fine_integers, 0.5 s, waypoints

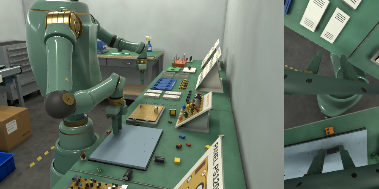R 234 -219 833, 1 0 -100, 33 94 0, 36. L 372 289 907, 1 0 -100, 0 -100 0, 44. Base. Camera 297 -1138 1306, 5 95 -32, 100 -5 0
23425,-21886,83283,5322,30900,-18,3650,37170,28933,90671,-31378,20,-148,4382,0,0,0

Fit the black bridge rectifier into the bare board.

23611,-21623,84744,5346,30968,-12,1362,37171,28928,90675,-31408,10,9,4382,-14,-4,8
